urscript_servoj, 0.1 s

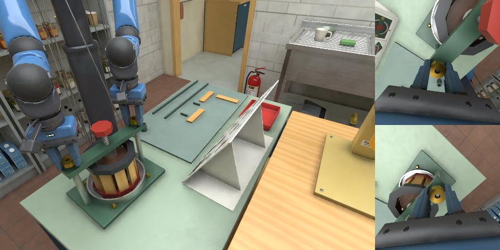R joints 2 42 60 0 -102 -163, 669 -234 1009, 0 0 -100, -32 -95 0, 32. L joints -24 37 69 0 -106 163, 595 -18 1008, 0 0 -100, -66 -75 0, 32. Torso joints 781. Base. Camera 1174 -204 1420, -66 45 -60, 57 82 -1
servoj([0.0305, 0.7396, 1.0428, -0.0007, -1.7850, -2.8446]) # right
rq_move(167) # right
servoj([-0.4264, 0.6543, 1.1964, -0.0006, -1.8495, 2.8414]) # left
rq_move(167) # left
set_torso([0.781])
set_base([0.000, 0.000, 0.0000])

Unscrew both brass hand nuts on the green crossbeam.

servoj([0.0305, 0.7403, 1.0434, -0.0008, -1.7862, -2.9243]) # right
rq_move(137) # right
servoj([-0.4263, 0.6549, 1.1944, -0.0007, -1.8483, 2.9286]) # left
rq_move(137) # left
